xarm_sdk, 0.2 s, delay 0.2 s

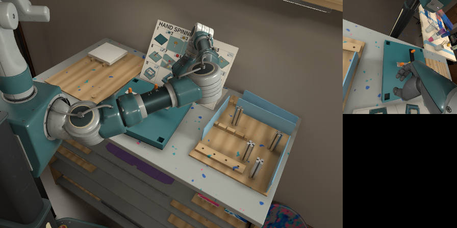R 518 -380 1010, 19 -19 -96, -66 70 -27, 25, tips 15 27 125, 24 67 126, 6 67 126, -10 41 66, -21 40 59. Base. Camera -406 -443 1708, 72 9 -68, 20 -98 9
arm.set_servo_cartesian([518.2, -379.7, 1009.6, -164.2, 0.4, -136.5])
arm.set_gripper_position(219)
arm.move_thumb(15.2, 27.3, 125.0)
arm.move_index(24.0, 67.1, 125.7)
arm.move_middle(6.3, 66.9, 125.6)
arm.move_ring(-10.3, 40.5, 65.9)
arm.move_little(-21.3, 39.6, 59.3)
base.move(0.0, 0.0, 0.0)

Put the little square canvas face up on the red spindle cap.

arm.set_servo_cartesian([526.6, -390.1, 998.2, -161.6, 0.3, -134.9])
arm.move_index(23.9, 66.6, 125.7)
arm.move_ring(-10.4, 40.7, 65.0)
arm.move_little(-21.8, 39.7, 59.0)
